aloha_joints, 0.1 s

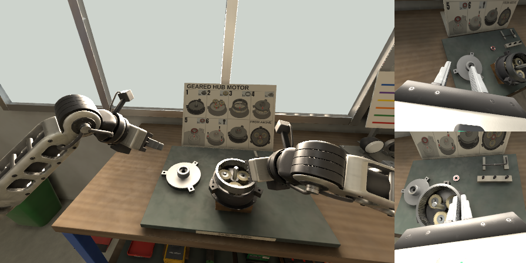R joints 65 47 -67 130 -140 83 61, 467 -119 127, 68 17 -71, 25 -97 0, 6. L joints 45 45 -28 122 -124 85 22, 496 177 175, 63 -33 -70, -47 -88 0, 44. Torso joints 403. Base. Camera 130 9 440, 86 8 -51, 10 -100 0
[0.777, 0.790, -0.483, 2.136, -2.172, 1.478, 0.376, 0.40, 1.129, 0.815, -1.167, 2.266, -2.444, 1.443, 1.072, 0.06, 0.403, 0.000, 0.000, 0.000]

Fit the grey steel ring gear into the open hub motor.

[0.777, 0.791, -0.482, 2.137, -2.172, 1.478, 0.377, 0.40, 1.116, 0.820, -1.171, 2.268, -2.456, 1.432, 1.076, 0.00, 0.403, 0.000, 0.000, 0.000]
